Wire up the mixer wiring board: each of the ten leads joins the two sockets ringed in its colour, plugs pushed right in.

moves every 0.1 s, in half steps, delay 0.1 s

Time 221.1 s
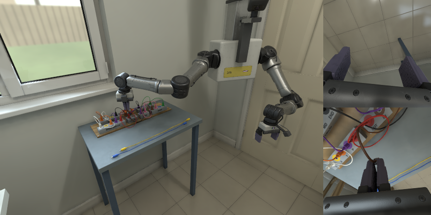C525 R441608481497598518599501510005e523578462 L646655446500600500401500485094e710620496

R516540568555484509500
R513552563542488508500
R508554549522494504500
R501546530
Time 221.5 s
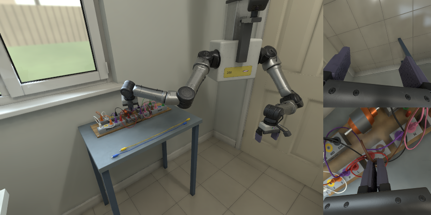C525 R444617494488585551598501521005e530593465 L646655446500600500401500485094e710620496

R499526512
R500510502500500500500
R500500498
hold
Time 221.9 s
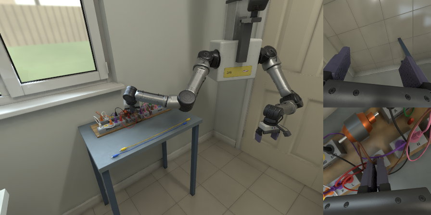C525 R444622497488585552598501521005e530595466 L646655446500600500401500485094e710620496

hold
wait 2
R498500500
hold
hold
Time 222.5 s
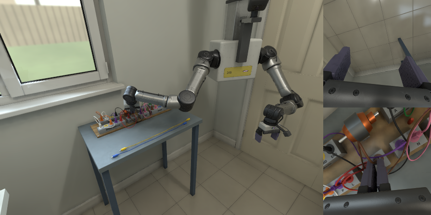C525 R444622497488585552598501521005e530595466 L646655446500600500401500485094e710620496

hold
R503504506500500502500
R503510512500500504500
R503516510500500504500
